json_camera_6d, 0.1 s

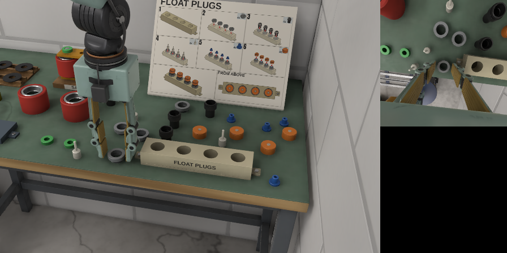R -182 53 996, -2 82 58, 98 12 -14, 57. Base. Camera 661, 2 -81 -58
{"arm": {"position": [-0.182, 0.053, 0.996], "rotation": [0.185, -0.565, 0.804, 0.983, 0.123, -0.139], "gripper": 0.057}, "base": [0.000, 0.000, 0.000]}

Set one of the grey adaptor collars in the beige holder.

{"arm": {"position": [-0.182, 0.053, 0.996], "rotation": [0.184, -0.566, 0.804, 0.983, 0.123, -0.139], "gripper": 0.035}, "base": [0.000, 0.000, 0.000]}
